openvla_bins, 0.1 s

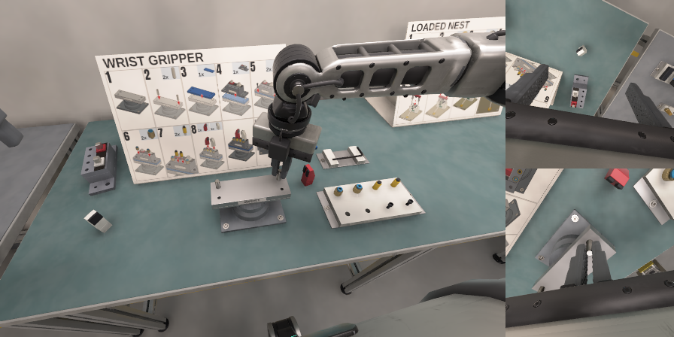R 59 5 446, 0 65 76, 91 31 -26, 9. L -346 -26 233, 0 65 76, -95 24 -20, 110. Base. Head -13 50. Camera 1308, 0 -65 -76

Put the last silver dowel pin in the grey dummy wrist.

128 129 129 128 128 128 1 128 128 128 128 128 128 255 128 128 128 128 128
